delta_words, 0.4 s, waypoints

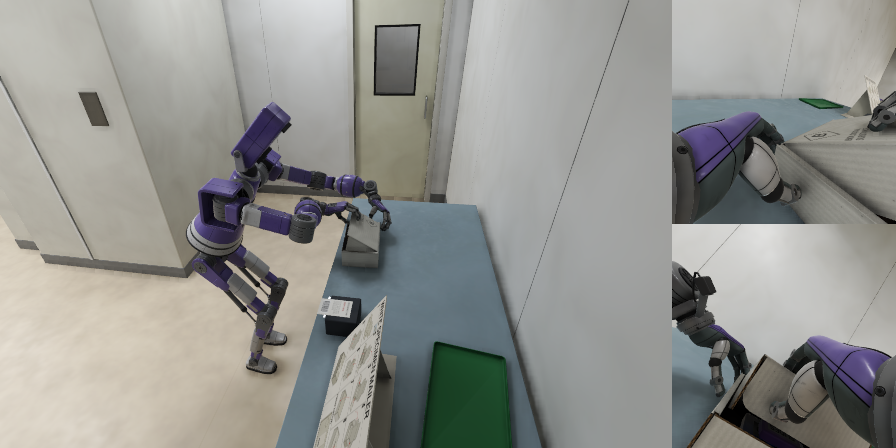R 47 863 1383, 69 72 -10, 71 -69 -10, 39, tips 15 21 124, 21 75 125, 4 75 125, -13 74 122. L 154 937 1431, -34 66 -67, -80 18 58, 55, tips 15 -12 124, 20 -82 125, 4 -82 125, -13 -82 121. Base. Camera 995, -2 54 84, 100 4 0

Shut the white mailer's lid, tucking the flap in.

R left 1 down 5 tipaway 0 close 15t500504500i500497500m500497500r500500500 L right 1 tipaway 0 close 1t500500501i500504500m500500500r500500500 B500499500
